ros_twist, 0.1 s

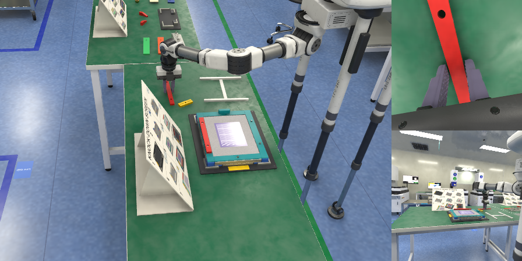R 794 -178 814, 0 1 -100, -100 8 0, 25. Base. Camera 1148 1335 1905, -24 -72 -65, -96 28 5

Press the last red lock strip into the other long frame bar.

twist: {linear: {x: 0.000, y: 0.000, z: 0.000}, angular: {x: 0.00, y: 0.00, z: 0.00}}
gripper: {position: 0.008}
cmd_vel: {linear: {x: 0.000, y: 0.000}, angular: {z: 0.00}}
